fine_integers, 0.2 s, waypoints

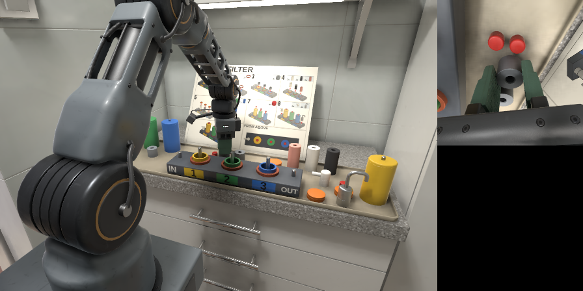R 542 -17 40, 0 0 -100, 90 43 0, 30. Camera -133 -261 364, 85 33 -40, 36 -93 -2
54203,-1739,4013,-16784,-26542,26,3020

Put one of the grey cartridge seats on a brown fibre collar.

53380,-1499,6706,-16803,-26552,-1,2759
